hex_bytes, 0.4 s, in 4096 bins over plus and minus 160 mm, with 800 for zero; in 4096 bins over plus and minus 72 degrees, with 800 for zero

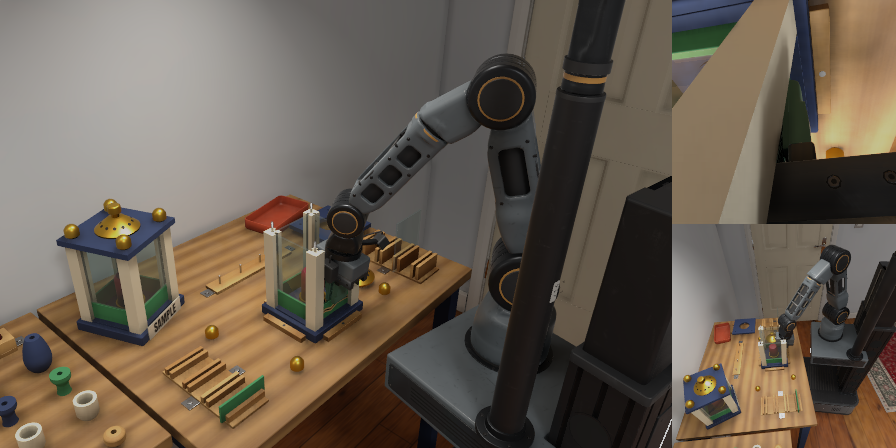R 16 668 942, -10 99 7, 75 12 -65, 4. Base. Camera 1516, 1 48 88, 100 -2 0

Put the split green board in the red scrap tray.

7FC7ED74D7FA8017FEEE6800800800
